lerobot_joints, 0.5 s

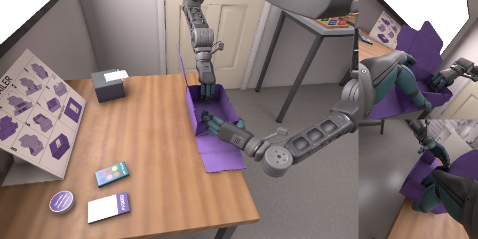R joints 54 29 -91 104 54 -45 2, 381 58 754, 0 -2 -100, 21 98 -2, 29, tips 15 27 124, 21 71 125, 4 71 125, -12 68 122. L joints -8 28 2 81 125 -73 -36, 412 239 798, -19 -96 -19, -93 24 -28, 96, tips 15 19 120, 21 -112 121, 7 -114 121, -4 -112 119. Torso joints 327. Base. Camera 742 674 1275, -26 -67 -69, -94 34 2
{"right_j1.pos": 54.2, "right_j2.pos": 28.7, "right_j3.pos": -91.0, "right_j4.pos": 104.3, "right_j5.pos": 53.9, "right_j6.pos": -45.1, "right_j7.pos": 1.5, "right_grip.pos": 31, "right_thumb_x.pos": 15.2, "right_thumb_y.pos": 26.6, "right_thumb_z.pos": 124.2, "right_index_x.pos": 21.0, "right_index_y.pos": 70.6, "right_index_z.pos": 125.4, "right_middle_x.pos": 4.3, "right_middle_y.pos": 71.2, "right_middle_z.pos": 125.3, "right_ring_x.pos": -12.5, "right_ring_y.pos": 67.9, "right_ring_z.pos": 122.2, "left_j1.pos": -8.3, "left_j2.pos": 28.1, "left_j3.pos": 1.7, "left_j4.pos": 80.5, "left_j5.pos": 125.0, "left_j6.pos": -73.2, "left_j7.pos": -36.4, "left_grip.pos": 100, "left_thumb_x.pos": 15.0, "left_thumb_y.pos": 18.7, "left_thumb_z.pos": 119.5, "left_index_x.pos": 20.7, "left_index_y.pos": -111.9, "left_index_z.pos": 120.9, "left_middle_x.pos": 6.8, "left_middle_y.pos": -114.3, "left_middle_z.pos": 121.1, "left_ring_x.pos": -4.2, "left_ring_y.pos": -111.9, "left_ring_z.pos": 119.1, "t1.pos": 326.9, "forward.pos": 0.0, "left.pos": 0.0, "turn_left.pos": 0.0}

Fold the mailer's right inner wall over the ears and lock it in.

{"right_j1.pos": 53.5, "right_j2.pos": 29.7, "right_j3.pos": -90.8, "right_j4.pos": 104.8, "right_j5.pos": 53.7, "right_j6.pos": -43.8, "right_j7.pos": 1.5, "right_grip.pos": 26, "right_thumb_x.pos": 15.3, "right_thumb_y.pos": 32.1, "right_thumb_z.pos": 124.1, "right_index_x.pos": 21.0, "right_index_y.pos": 71.9, "right_index_z.pos": 125.6, "right_middle_x.pos": 3.8, "right_middle_y.pos": 72.1, "right_middle_z.pos": 125.3, "right_ring_x.pos": -12.5, "right_ring_y.pos": 68.9, "right_ring_z.pos": 121.2, "left_j1.pos": -8.4, "left_j2.pos": 28.4, "left_j3.pos": 1.0, "left_j4.pos": 80.2, "left_j5.pos": 124.5, "left_j6.pos": -72.6, "left_j7.pos": -34.8, "left_grip.pos": 100, "left_thumb_x.pos": 15.0, "left_thumb_y.pos": 22.5, "left_thumb_z.pos": 116.9, "left_index_x.pos": 20.7, "left_index_y.pos": -115.9, "left_index_z.pos": 117.9, "left_middle_x.pos": 3.8, "left_middle_y.pos": -116.3, "left_middle_z.pos": 119.1, "left_ring_x.pos": -14.0, "left_ring_y.pos": -118.0, "left_ring_z.pos": 114.7, "t1.pos": 326.4, "forward.pos": -0.2, "left.pos": 0.0, "turn_left.pos": 0.0}
